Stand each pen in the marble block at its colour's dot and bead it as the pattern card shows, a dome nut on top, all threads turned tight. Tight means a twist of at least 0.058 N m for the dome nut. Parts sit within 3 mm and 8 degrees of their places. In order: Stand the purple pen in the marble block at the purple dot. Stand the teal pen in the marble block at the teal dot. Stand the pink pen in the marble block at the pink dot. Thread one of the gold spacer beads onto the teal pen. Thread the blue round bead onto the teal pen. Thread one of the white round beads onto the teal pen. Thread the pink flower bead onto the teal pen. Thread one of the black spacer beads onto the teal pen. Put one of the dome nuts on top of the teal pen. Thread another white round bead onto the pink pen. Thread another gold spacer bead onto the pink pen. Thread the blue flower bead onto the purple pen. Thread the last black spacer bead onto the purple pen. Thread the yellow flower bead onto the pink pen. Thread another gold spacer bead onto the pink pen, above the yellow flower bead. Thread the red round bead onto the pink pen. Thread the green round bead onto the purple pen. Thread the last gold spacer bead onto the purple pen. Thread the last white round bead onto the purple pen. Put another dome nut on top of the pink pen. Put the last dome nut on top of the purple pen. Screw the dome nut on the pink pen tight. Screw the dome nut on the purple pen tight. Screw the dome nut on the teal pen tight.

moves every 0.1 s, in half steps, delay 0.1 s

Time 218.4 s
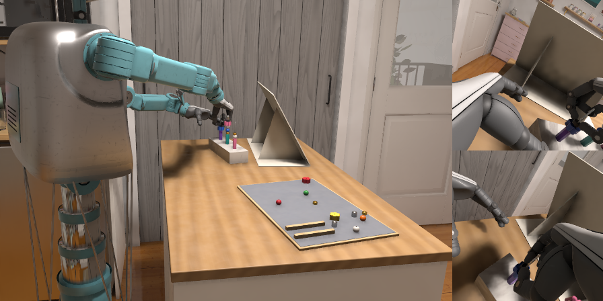C516 R498590669489599513577500564002t518533607i519557609m506544567e478533574 L487591690548537420418488445096t515512623i521394624m504394625e398559662

hold
Ri500499499
Rt500499500i500499500
Ri500501500
Rt500498500i500502500
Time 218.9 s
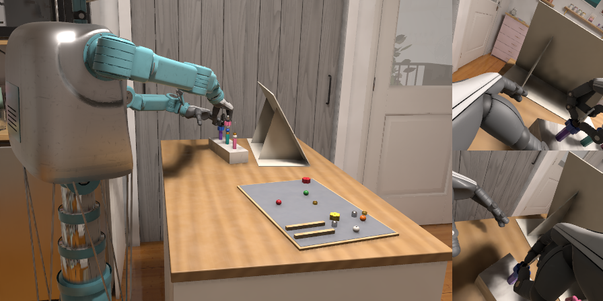C516 R498590669489599513577500564003t518533607i519557609m506544567e478533574 L487591690548537420418488445096t515512623i521394624m504394625e398559662

Rt500497500i500505500m500500501
Rt499492501i498510499m500499504
Rt499491499i498513499m500499505
Rt499493499m500500505
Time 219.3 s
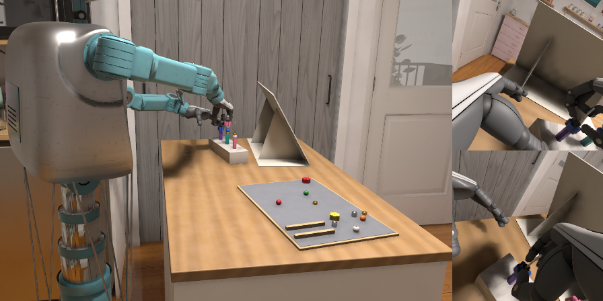C516 R498590669489599513577500564014t517526607i518566608m506543570e478533574 L487591690548537420418488445096t515512623i521394624m504394625e398559662

Rm500500503
Rm500500502
R500484500
R500458500e513472497
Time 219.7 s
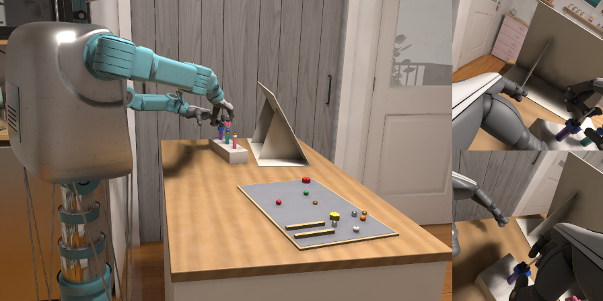C516 R497589669489599513577500564020t517522606i517572608m506543574e478532574 L487591690548537420418488445096t515512623i521394624m504394625e398559662

R500436500
R500428500
R500428497t500500501
R503430492
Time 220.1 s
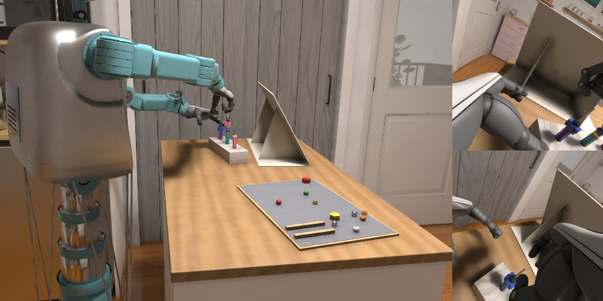C516 R498574669489599513577500564020t517522606i517572608m506543574e481525573 L487591690548537420418488445096t515512623i521394624m504394625e398558662

R508446482499508501500
R512472468499524501500
R518490454500536500500
R520498447500538500500e530492471
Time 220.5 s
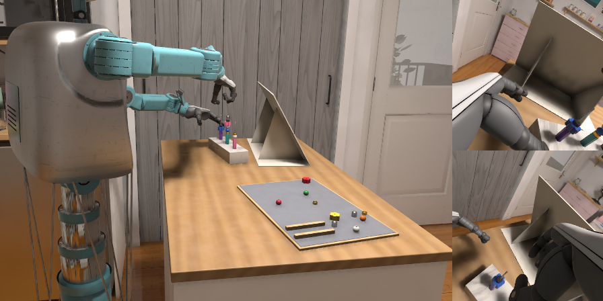C516 R500567662491599514585500552020t517522607i517572608m506543574e486521568 L487591690548537420418488445096t515512623i521394624m504394625e398558662

R522500443500538500500
R522502443499538501500
R524506439499538501500
R525510432499534501500
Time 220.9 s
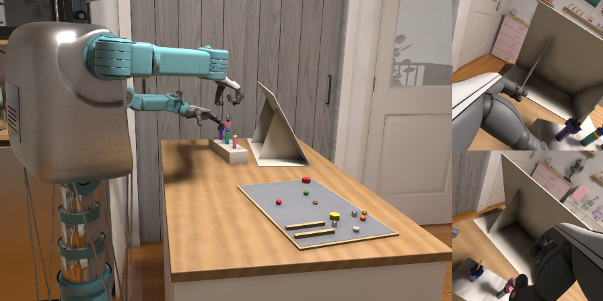C516 R505567650495598517597501526020t517522607i517572608m506543574e492521562 L487591690548537420418488445096t515512623i521394624m504394625e398559662

R532512421500530500500
R537518409500528500500e539504436
R540524400497528500500
R540524398497528500500
